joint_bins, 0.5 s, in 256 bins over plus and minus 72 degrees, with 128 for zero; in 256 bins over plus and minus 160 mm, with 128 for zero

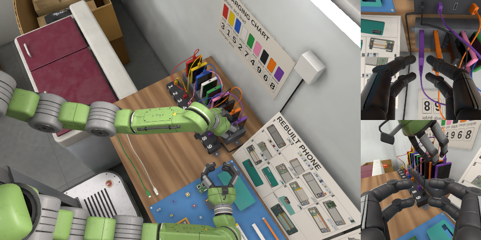R joints 33 9 44 41 121 -117 42, 609 -246 174, 47 87 -14, 88 -47 0, 23, tips 18 -20 130, 18 20 130, -18 20 130, -18 -19 130. L joints -34 47 25 37 10 -96 -28, 717 -140 198, 57 0 -82, 0 100 0, 17, tips 19 17 147, 18 -17 146, -18 -16 146, -18 17 147. Torso joints 735. Base. Camera 366 -433 1172, 19 37 -91, 87 -49 -2

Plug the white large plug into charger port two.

132 125 129 129 132 126 129 48 128 128 128 128 128 128 128 128 128 128 128 128 119 99 155 154 143 91 145 35 128 128 128 128 128 128 128 128 128 128 128 128 128 128 128 128
